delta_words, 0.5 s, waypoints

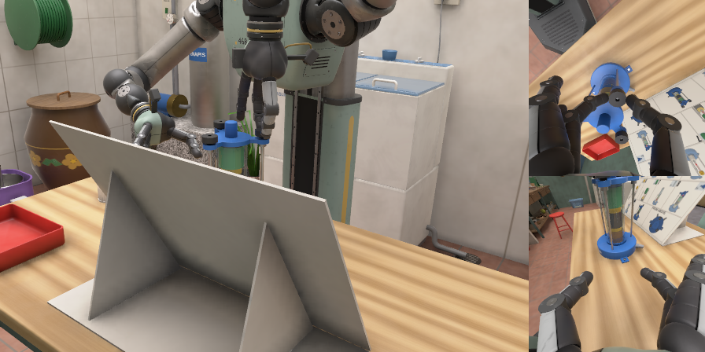R -179 344 1019, 57 35 -74, -79 0 -61, 70, tips 0 -45 145, 23 101 130, 0 43 147, -23 102 129. L 3 228 850, 0 100 0, 25 0 -97, 24, tips 0 22 144, 23 -82 143, 0 -20 146, -23 -84 142. Camera 438, 1 35 94, 100 -2 0

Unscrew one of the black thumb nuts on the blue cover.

R right 0t500500500i500502499m500500500r500500500 L away 1 cw 60 open 7t500503500i500500500m500496500r500500500
